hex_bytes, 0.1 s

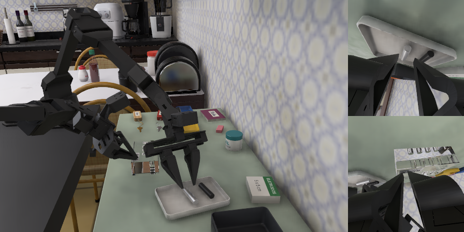R -114 355 652, 67 69 28, -38 0 93, 9. L 19 374 554, 27 75 -60, 91 1 42, 28. Camera 410, -1 36 93, 100 3 0

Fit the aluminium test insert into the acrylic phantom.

800800800800800800DE78068048067F37F27FC93B
